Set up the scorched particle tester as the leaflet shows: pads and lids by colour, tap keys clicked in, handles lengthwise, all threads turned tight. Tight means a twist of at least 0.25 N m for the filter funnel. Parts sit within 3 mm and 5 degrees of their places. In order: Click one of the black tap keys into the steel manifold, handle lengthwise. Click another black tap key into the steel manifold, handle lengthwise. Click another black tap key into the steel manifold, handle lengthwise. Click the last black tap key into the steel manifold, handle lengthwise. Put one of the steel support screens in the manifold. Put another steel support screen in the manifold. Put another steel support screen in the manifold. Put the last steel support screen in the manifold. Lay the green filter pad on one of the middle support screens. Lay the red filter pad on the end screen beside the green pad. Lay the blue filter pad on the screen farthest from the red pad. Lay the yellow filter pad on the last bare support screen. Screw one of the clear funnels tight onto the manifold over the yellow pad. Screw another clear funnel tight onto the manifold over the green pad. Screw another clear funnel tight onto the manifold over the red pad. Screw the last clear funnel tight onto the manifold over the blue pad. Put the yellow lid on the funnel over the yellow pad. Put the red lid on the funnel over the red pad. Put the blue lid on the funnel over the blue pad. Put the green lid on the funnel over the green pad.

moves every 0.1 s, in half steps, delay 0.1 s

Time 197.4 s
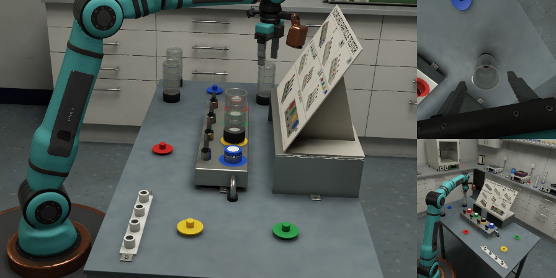C527 R550662702500600500556500583078

R497534499
R497530499
R497524499
R497520499
R497512499
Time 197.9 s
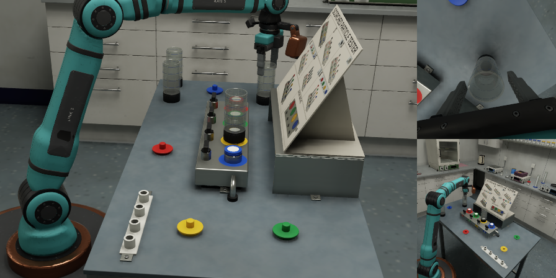C527 R550669701500600500556500583078

hold
hold
hold
R498496501500500500460
R498496501500500500460
R497496499500500500460
